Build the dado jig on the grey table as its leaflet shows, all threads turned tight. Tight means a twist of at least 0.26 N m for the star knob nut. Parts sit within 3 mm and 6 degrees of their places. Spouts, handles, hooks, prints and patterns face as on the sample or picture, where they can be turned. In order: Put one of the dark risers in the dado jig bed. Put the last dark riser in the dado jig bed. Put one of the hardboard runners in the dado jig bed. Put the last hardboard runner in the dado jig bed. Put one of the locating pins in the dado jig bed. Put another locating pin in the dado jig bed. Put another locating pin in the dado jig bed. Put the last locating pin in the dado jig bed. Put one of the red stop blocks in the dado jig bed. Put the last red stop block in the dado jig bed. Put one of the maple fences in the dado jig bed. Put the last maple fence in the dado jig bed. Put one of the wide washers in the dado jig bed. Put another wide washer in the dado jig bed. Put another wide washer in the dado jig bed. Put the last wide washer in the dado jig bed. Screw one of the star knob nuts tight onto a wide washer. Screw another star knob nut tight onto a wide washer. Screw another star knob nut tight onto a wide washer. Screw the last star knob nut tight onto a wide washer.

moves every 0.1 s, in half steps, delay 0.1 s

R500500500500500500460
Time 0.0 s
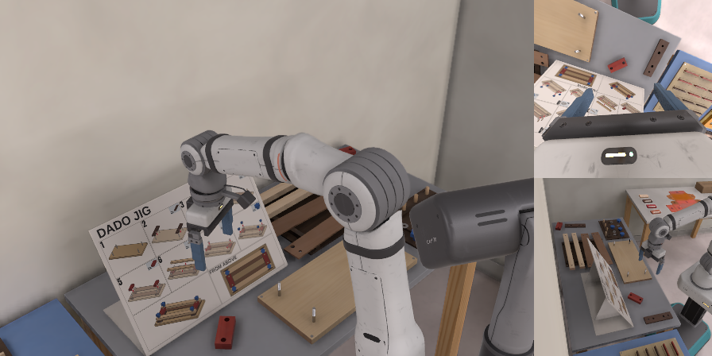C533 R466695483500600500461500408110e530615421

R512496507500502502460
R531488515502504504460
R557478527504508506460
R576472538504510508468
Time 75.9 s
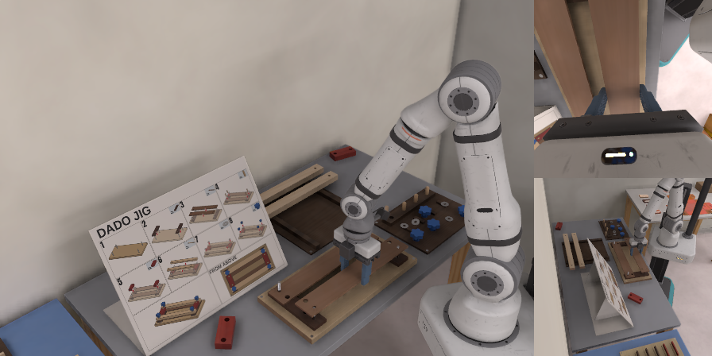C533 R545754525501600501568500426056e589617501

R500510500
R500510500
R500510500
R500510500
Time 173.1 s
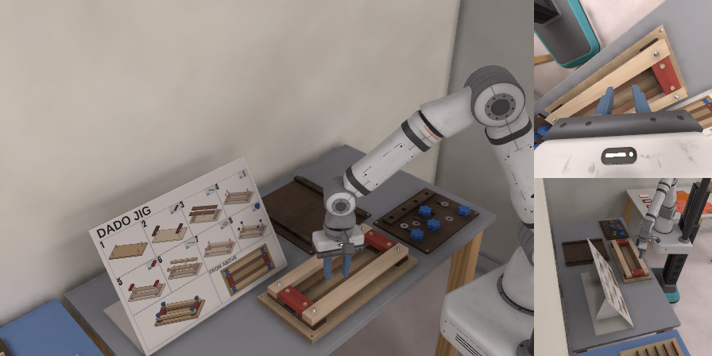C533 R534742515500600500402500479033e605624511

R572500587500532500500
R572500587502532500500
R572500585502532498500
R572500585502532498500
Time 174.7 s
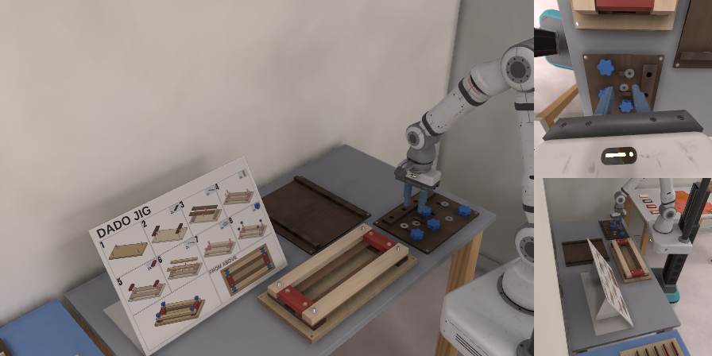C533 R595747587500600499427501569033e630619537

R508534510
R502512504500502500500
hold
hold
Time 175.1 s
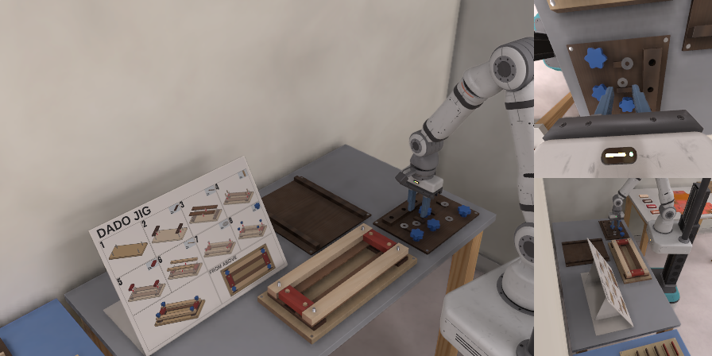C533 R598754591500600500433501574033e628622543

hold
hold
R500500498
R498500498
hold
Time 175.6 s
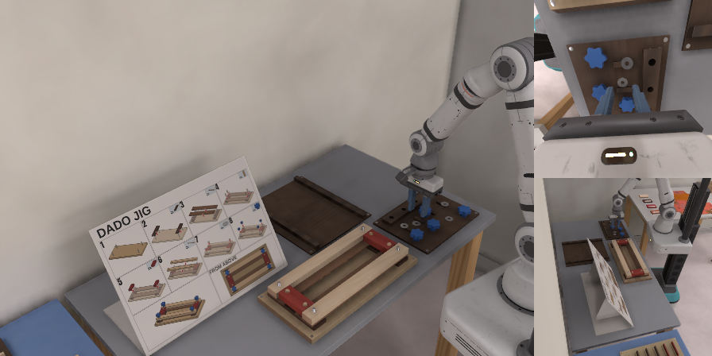C533 R598754591500600499433501574033e628622543

hold
hold
R500510498
R500520494
R500532496
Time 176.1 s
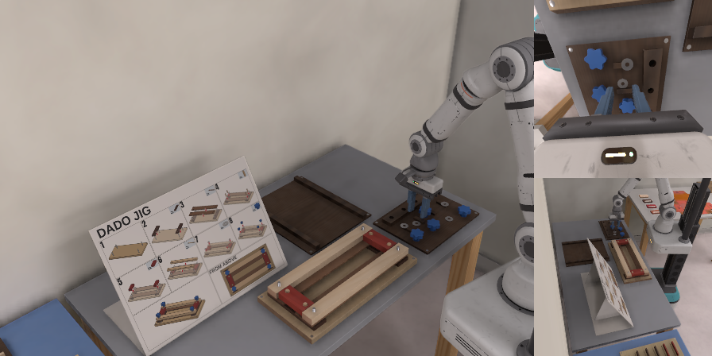C533 R598756590500600499432501574033e627622544

R500538498
R500538500
R500530500
R500516500
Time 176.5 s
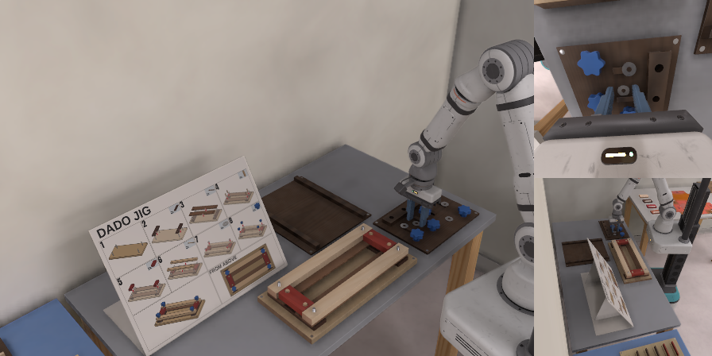C533 R597762590500600499432501574033e624625549

hold
hold
R500502500
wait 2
R500502500500500500467
hold
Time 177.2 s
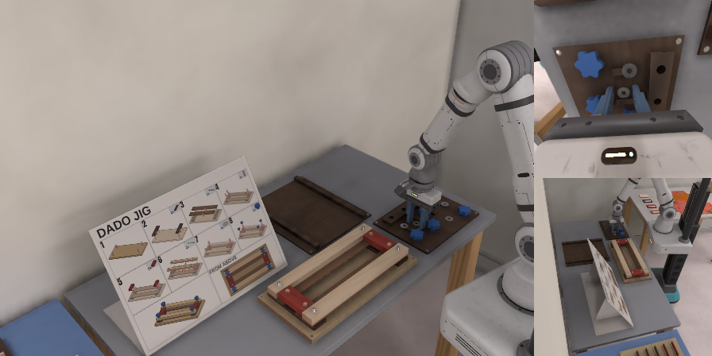C533 R597764590500600500432500574033e623626550

hold
hold
hold
hold
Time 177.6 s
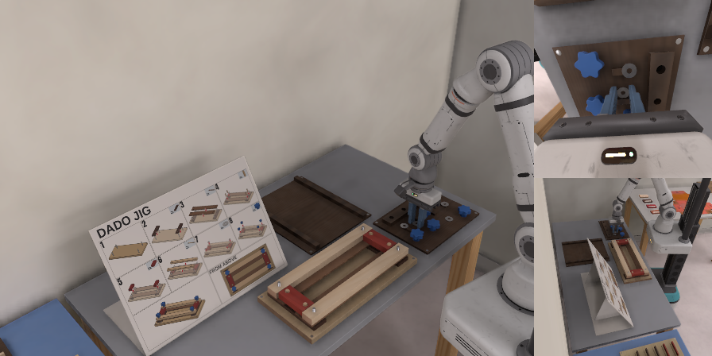C533 R597764590500600500432500574021e623626550

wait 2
R500482500
R498460498500498500500
R491440482500488500500
R482436461500478500500
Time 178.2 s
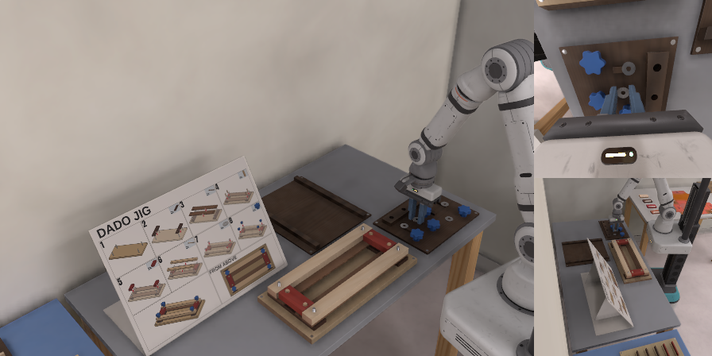C533 R597759589500600500431500573020e625625547

R471448443500468500500
R463466430500464500500
R462478424500462500500
R462484422498462500500
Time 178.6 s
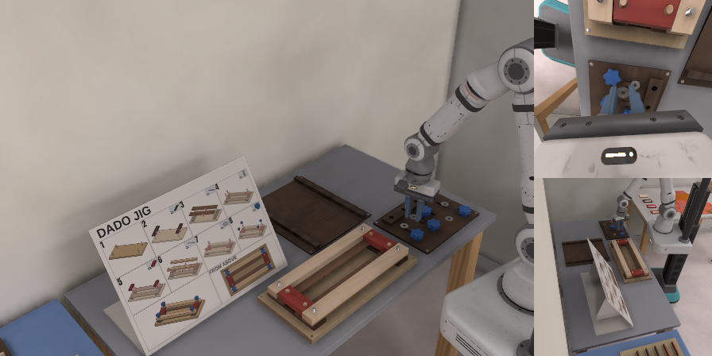C533 R591749577500600501416500555020e629619534

R462488422498462500500
R460490422498462500500
R460494422500462500500
R462498424500462502500
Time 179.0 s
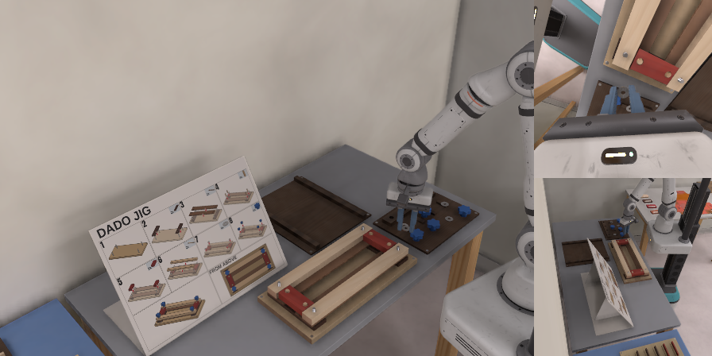C533 R583747560501600500404501529020e629617525

R469508438498468502500
R478514455498476500500
R487512477
hold
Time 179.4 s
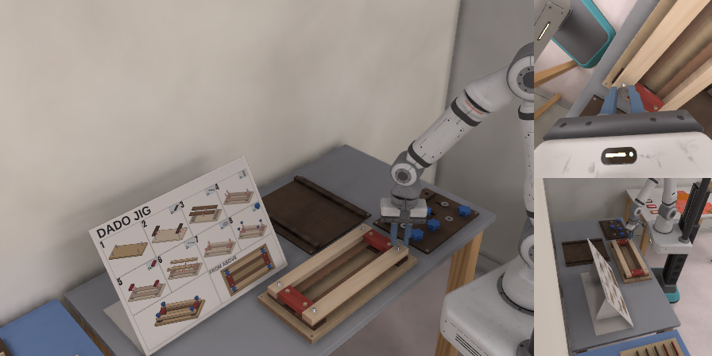C533 R577749549501600500400501509020e627617521

R500500500
hold
hold
R500504500500498500500
R500508502
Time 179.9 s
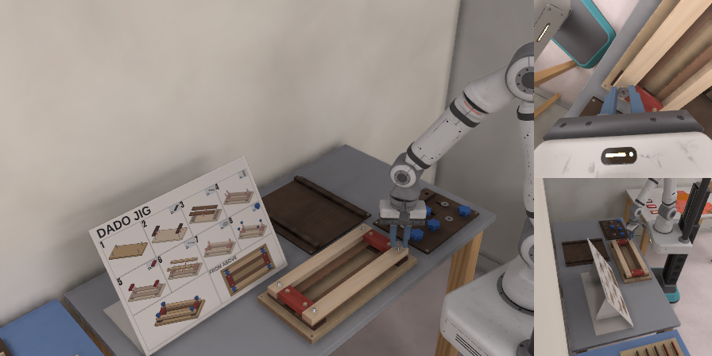C533 R576749548501600500400501509020e626617521

R500510500500500500500
R500510500
R500512500
R500512500
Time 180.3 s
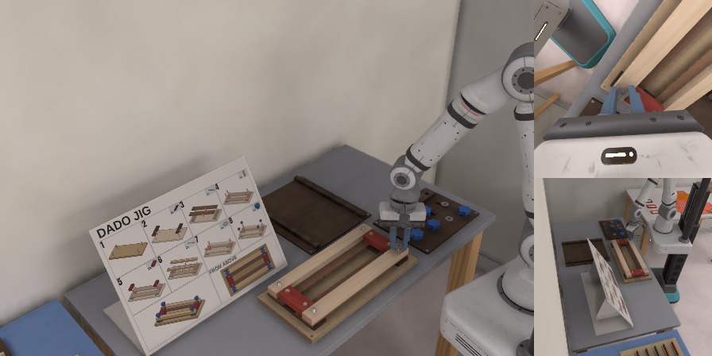C533 R576750548501600500400501508020e625618522

R500512500
R502508500
hold
R500500500
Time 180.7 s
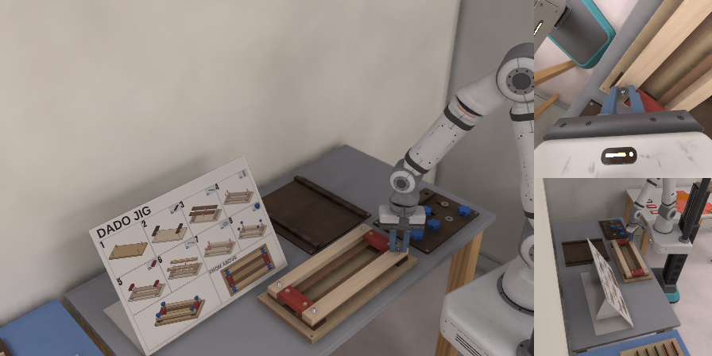C533 R576753548501600500400501508020e623618523

hold
R500500500500500500511
hold
hold
hold
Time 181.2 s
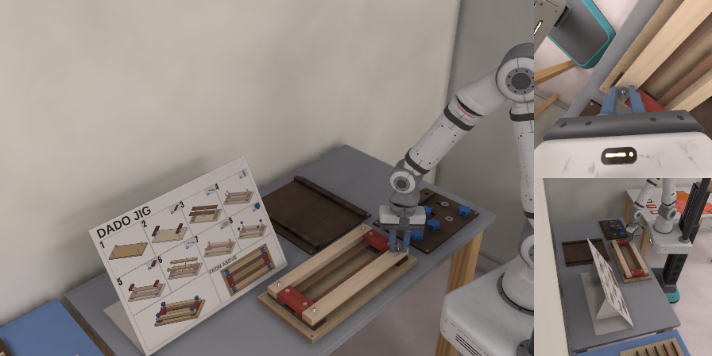C533 R577753548500600500400500508026e623618523

hold
R500488500
R500468500
R515454515500502500500
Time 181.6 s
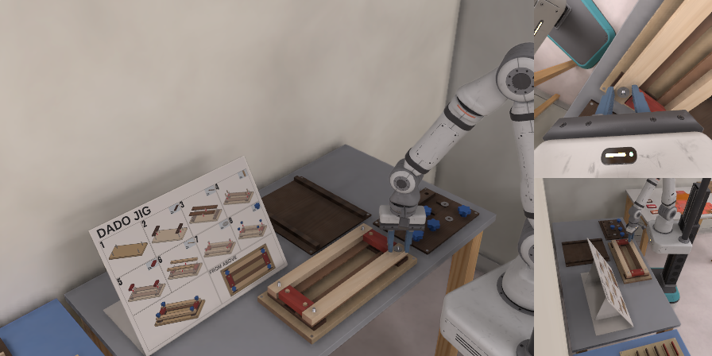C533 R577753549501600500400501508031e623618523

R538450538500506500500
R559460561500508500500
R571476571500510500500
R575490576500510500500
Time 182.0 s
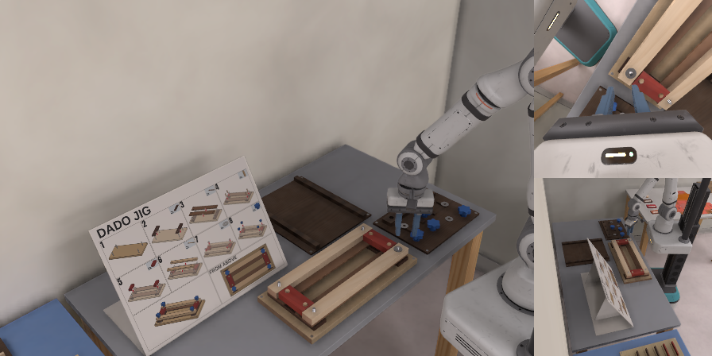C533 R584743556500600500401500512031e634615520

R574496578500510498500
R577500576500510498500
R577502576502510498500
R578506578502510498500
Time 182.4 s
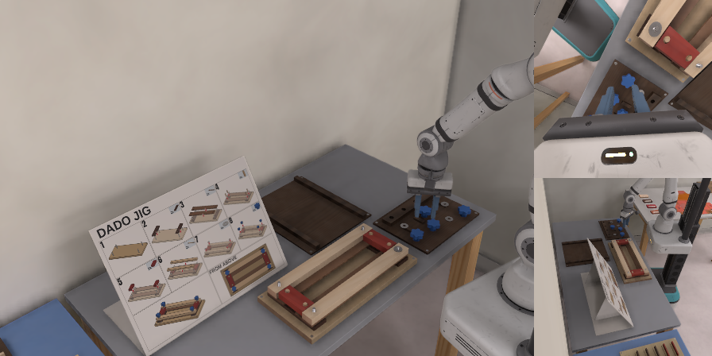C533 R599742571500600499402500519031e639615523

R576510578500510498500
R575522574500510498500
R571538569502508498500
R554550553502506498500
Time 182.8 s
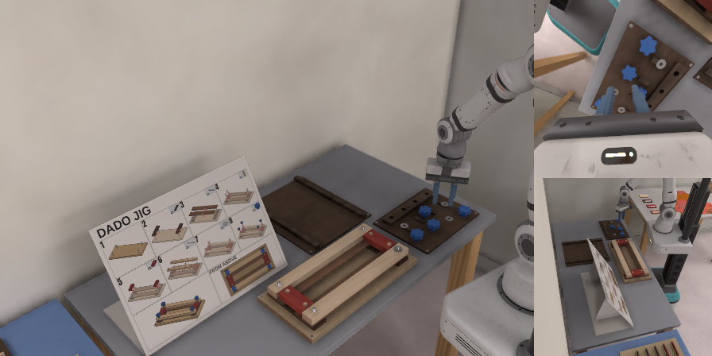C533 R615744587500600499404500526031e640616531

R532554534500506500500
R513542515
R504520504
R502504500502500498500
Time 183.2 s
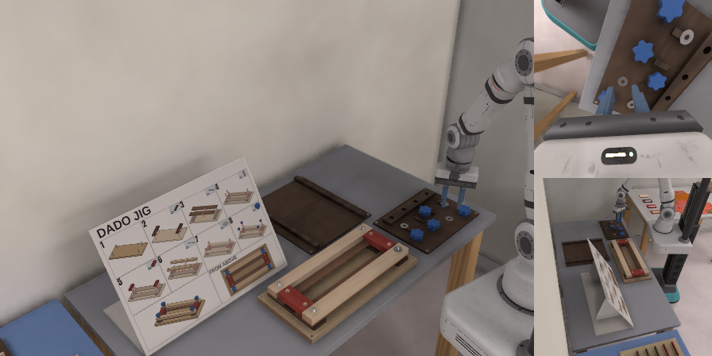C533 R623754595500600499405500530031e639620543

hold
R500500500
hold
R498516500
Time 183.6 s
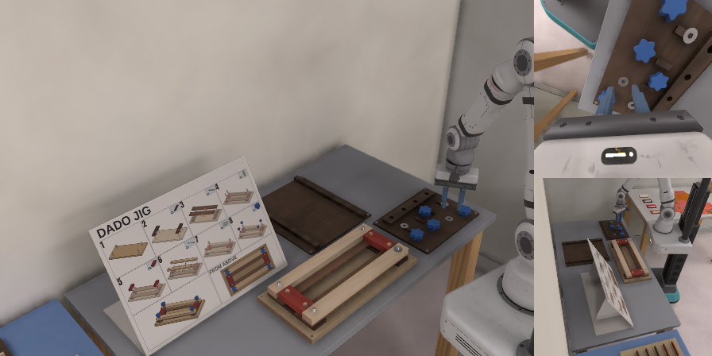C533 R623754595501600500405501530031e639620544

R500538500
R500550500
R500546500
R500530498
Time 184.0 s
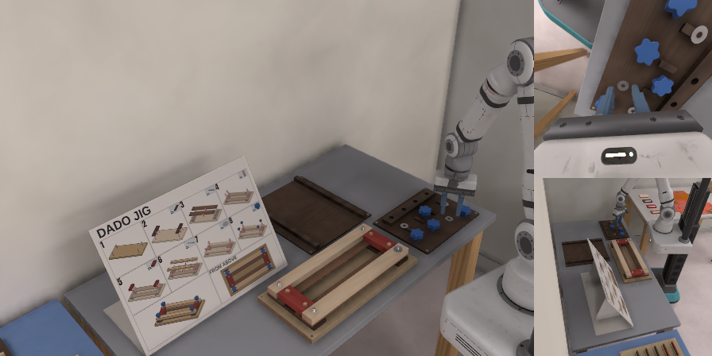C533 R623761595501600500405501530031e637623549

R500514498
hold
hold
R500500500500500500469
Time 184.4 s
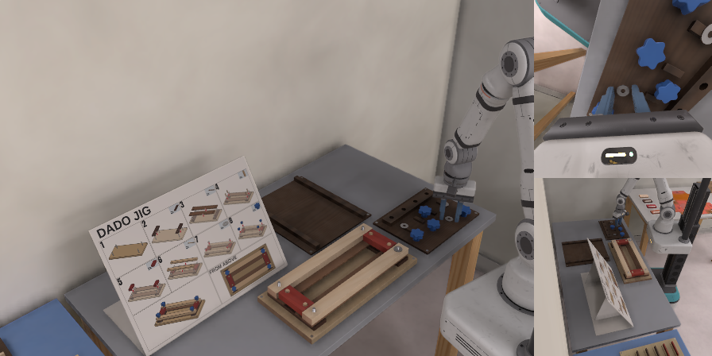C533 R623765595500600500405500530031e636625553

hold
hold
hold
hold
hold
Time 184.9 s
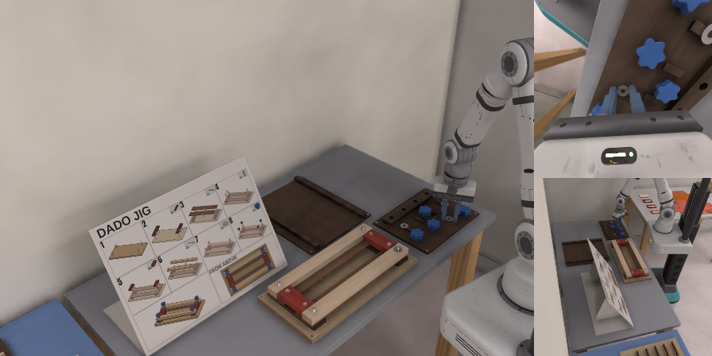C533 R623765595500600500405500530022e636625553

R500496500
R500480500
R496458498
R484438489
R465432478
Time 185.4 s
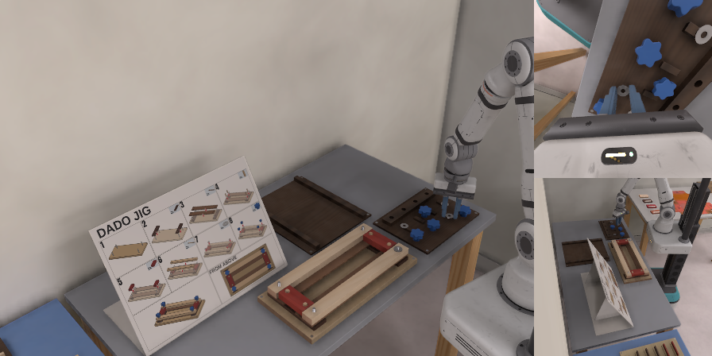C533 R623760595500600500405500530022e637623549

R440448463
R418470452
R408486446
R407492444
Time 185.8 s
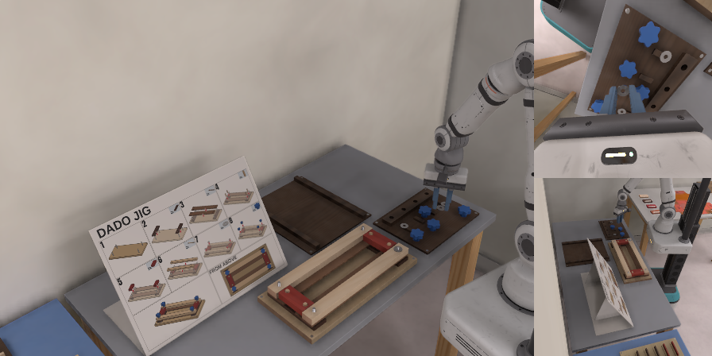C533 R613750589501600501405501530022e636618536

R409496442
R407498442
R407498444
R407498444
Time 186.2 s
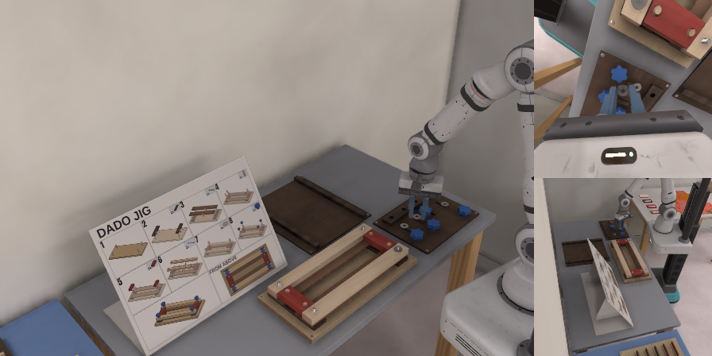C533 R592748576501600501405501530022e630618531

R407498444
R407498444
R407498442
R407498442
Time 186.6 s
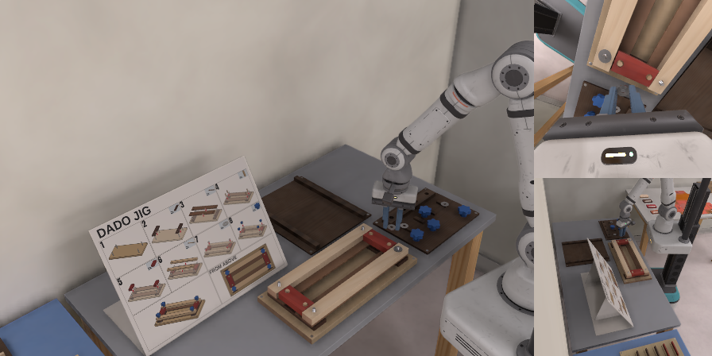C533 R572747564501600501405501530022e622619528

R407498444
R407498444
R407498444
R407498444
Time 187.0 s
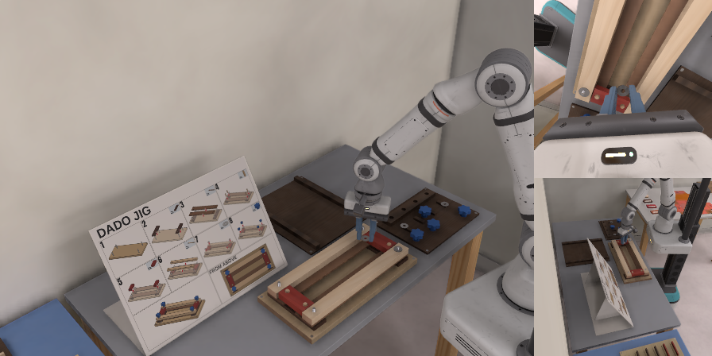C533 R555747553501600501405501530022e612622525

R407498444
R407498444
R409498444
R409498444
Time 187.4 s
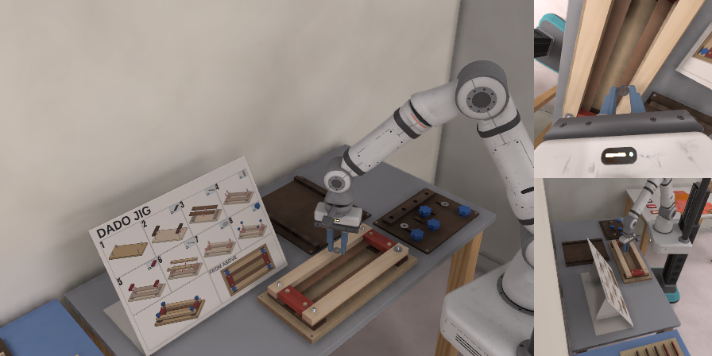C533 R533746540501600501405501530022e601627522

R409498444
R409500444
R409504444
R412508448
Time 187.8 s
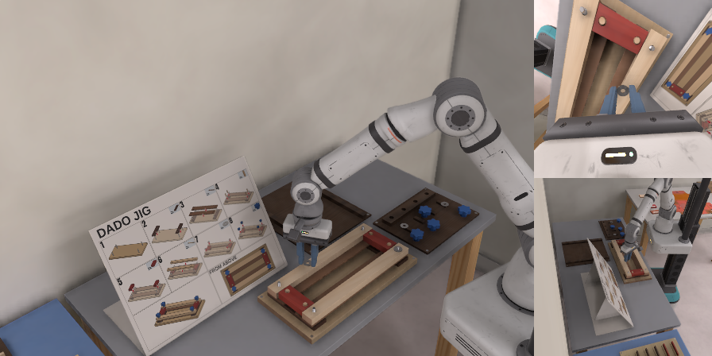C533 R513746528501600501405501530022e589635517

R430514459
R453518470
R479512485
R492504496
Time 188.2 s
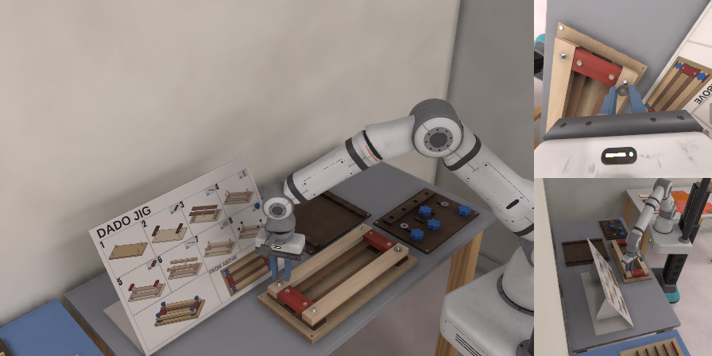C533 R499748519501600501405501530022e578644513

hold
hold
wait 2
R502498500
hold
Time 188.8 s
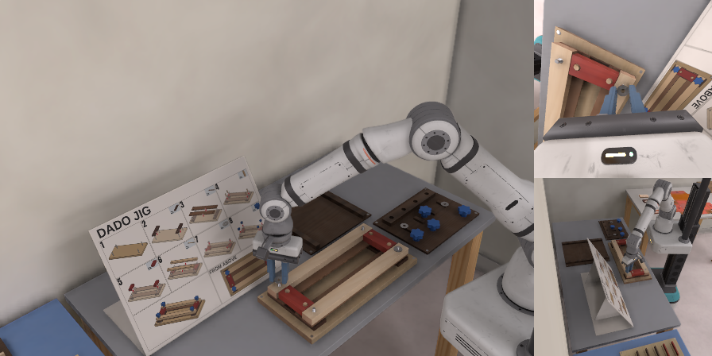C533 R498749518500600501405500530022e577644513

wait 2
R500502502
R502504502
R502506500
R500510498
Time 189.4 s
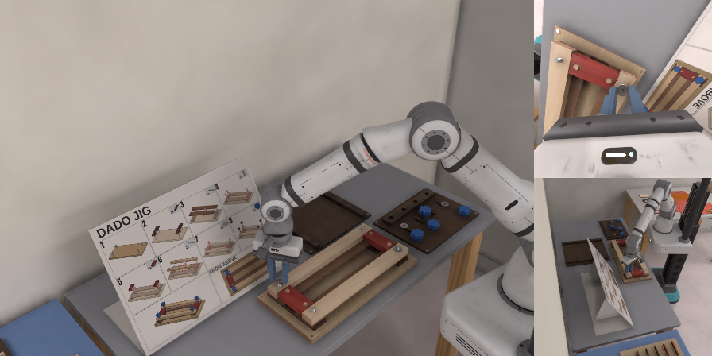C533 R498749519501600501405500530022e578644513

R500512500
R500512500
R500510500
R502510500
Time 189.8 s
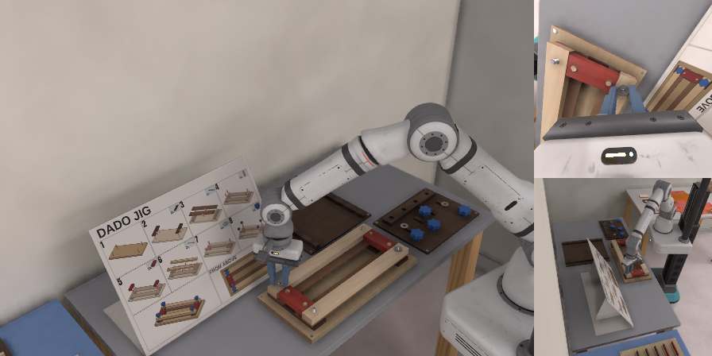C533 R498751518500600500405500530022e577645513

R502508500
R500498500
hold
hold
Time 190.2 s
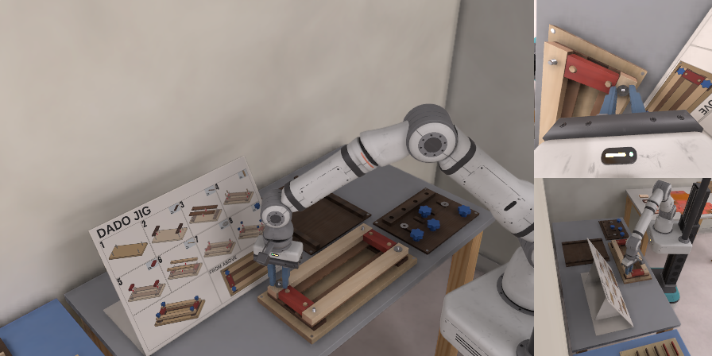C533 R498753518501600500405500530022e576646513

hold
hold
hold
R500500500500500500510
R502500500500500500504
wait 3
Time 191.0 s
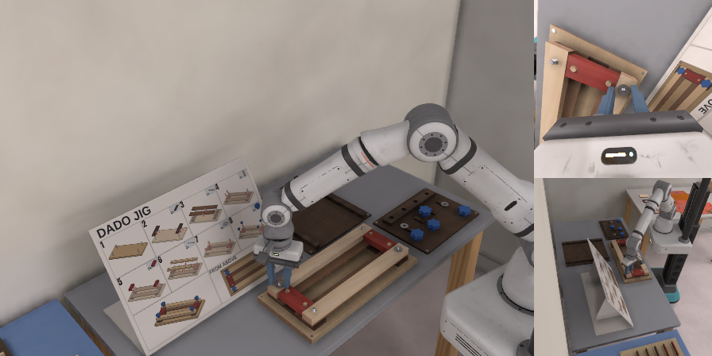C533 R498752518501600501405500530030e576645513

hold
hold
R500486500
R500466500
R521452517500492500500
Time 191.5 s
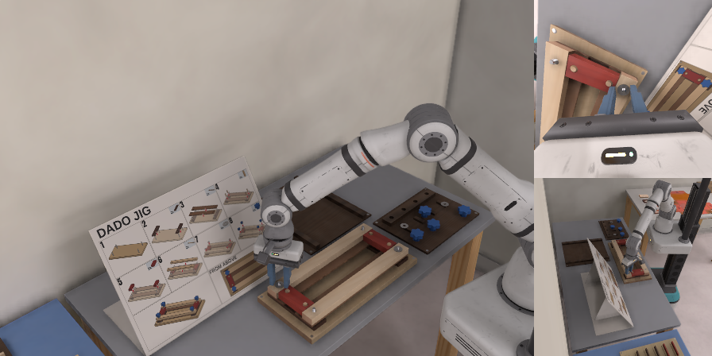C533 R498752518501600501405500530026e577645513

R554454539500482500500
R575466558500474500500
R585480564500472500500
R587492564500472500500
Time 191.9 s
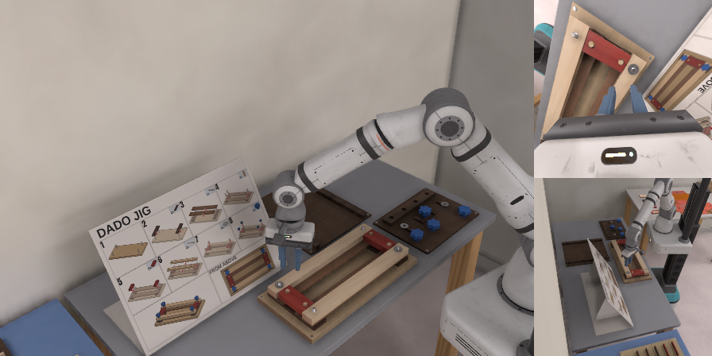C533 R507743525500600501402500519026e586637516

R587496564500474498500
R587498564500474498500
R585500564500472500500
R587500564500472500500
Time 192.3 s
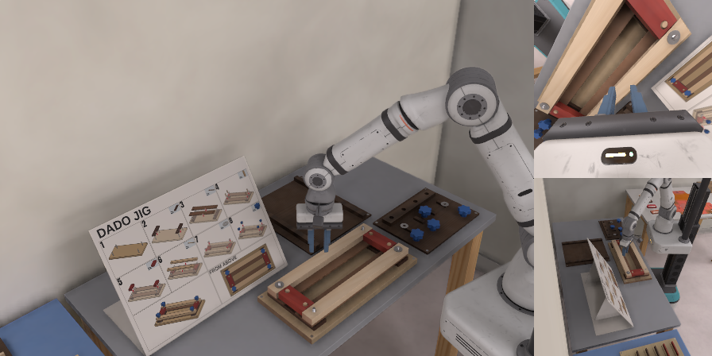C533 R526742539500600500400500499026e598629521

R587498566500472498500
R587498566500472498500
R587500564502474498500
R587500564502474500500
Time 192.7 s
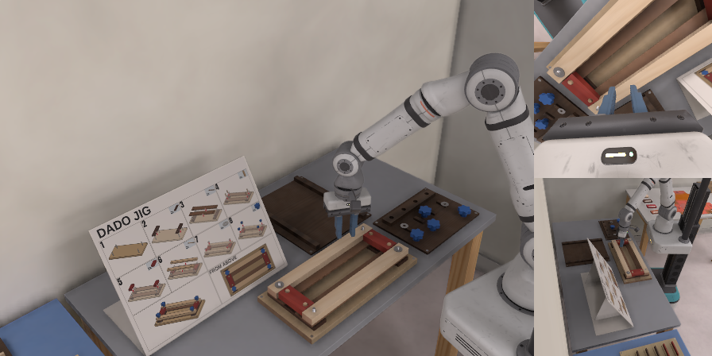C533 R544742553500600499402500479026e609624526

R587498564500472500500
R587500566500472498500
R587500566502472498500
R585504564502472500500
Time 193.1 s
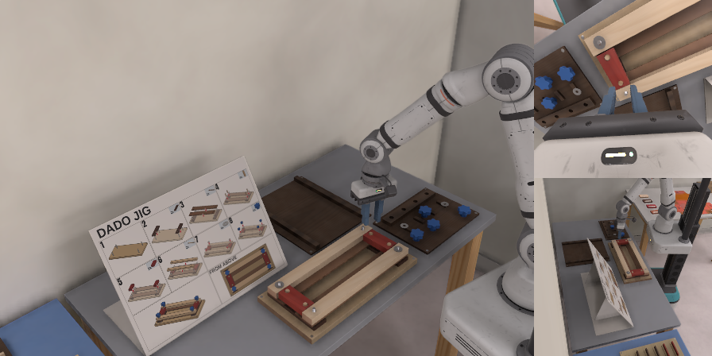C533 R563742567500600499408500460026e619620529

R587512564500472500500
R583528562500474498500
R575546558502474498500
R554556541502478498500
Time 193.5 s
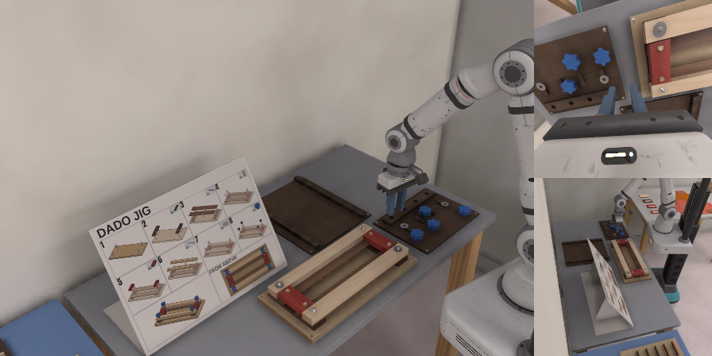C533 R579744578499600499417499444026e626620534

R529556523500484498500
R510540508
R502518502
R502502500502500500500
